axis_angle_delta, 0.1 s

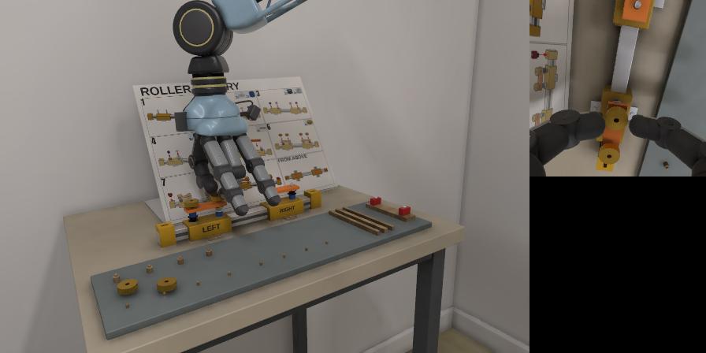R 823 -371 70, -1 1 -100, -73 69 1, 23, tips 0 -25 158, 30 124 157, 0 22 160, -30 123 158. Camera 618 261 272, 18 -95 -26, -98 -17 -5

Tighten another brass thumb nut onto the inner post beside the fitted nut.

position: 0.0 -0.1 -0.2; rotation: 0.00 0.00 1.00 21.5; gripper: 2.3; thumb: 0.0 0.0 0.0; index: 0.0 0.0 0.0; middle: 0.0 -0.1 0.0; ring: 0.0 0.2 -0.2
